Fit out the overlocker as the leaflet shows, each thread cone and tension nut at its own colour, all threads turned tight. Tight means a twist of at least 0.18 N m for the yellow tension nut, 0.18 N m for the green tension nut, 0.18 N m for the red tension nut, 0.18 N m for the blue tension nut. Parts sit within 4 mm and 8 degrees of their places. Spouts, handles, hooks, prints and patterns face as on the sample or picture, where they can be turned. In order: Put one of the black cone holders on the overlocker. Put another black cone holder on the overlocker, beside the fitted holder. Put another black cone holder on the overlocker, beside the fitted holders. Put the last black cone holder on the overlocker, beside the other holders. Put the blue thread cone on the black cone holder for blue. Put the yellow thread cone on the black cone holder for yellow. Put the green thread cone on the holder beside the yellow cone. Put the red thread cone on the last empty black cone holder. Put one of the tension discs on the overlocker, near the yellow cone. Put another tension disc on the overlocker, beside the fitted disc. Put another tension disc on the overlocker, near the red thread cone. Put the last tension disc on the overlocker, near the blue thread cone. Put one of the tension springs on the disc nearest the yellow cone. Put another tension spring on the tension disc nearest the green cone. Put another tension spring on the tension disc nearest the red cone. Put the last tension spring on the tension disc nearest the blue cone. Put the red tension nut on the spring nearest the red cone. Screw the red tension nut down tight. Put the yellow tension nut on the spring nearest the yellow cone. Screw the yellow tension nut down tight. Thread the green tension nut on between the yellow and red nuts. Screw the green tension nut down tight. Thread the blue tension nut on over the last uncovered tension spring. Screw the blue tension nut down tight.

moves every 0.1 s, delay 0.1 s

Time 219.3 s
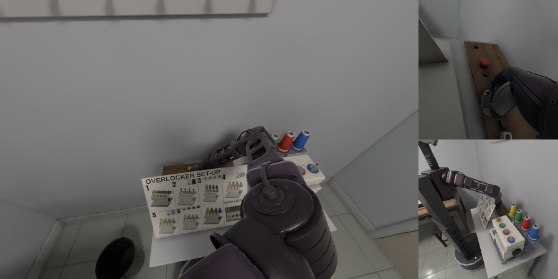C546 R481682345493595470421514560003t514526590i515548592m505537558r492534553l482533547e544586329 E455546

R530455510501504501500i501496498m500500498r500500498l500501498
R535456515501507502500
R539459516501510502500
R544464512502511502500
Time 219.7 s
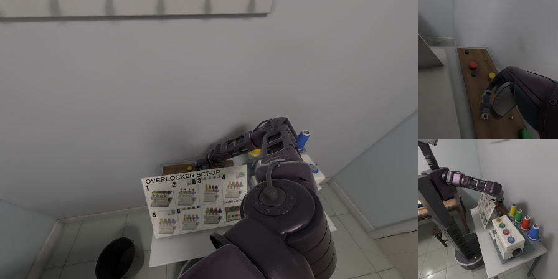C546 R492666350490595472425511566003t514526590i516547592m505537556r492534550l482534545e559574327 E455546

R549467504502511501500r500501499
R551471494501510501500
R551473487501508502500
R551475483502507502500
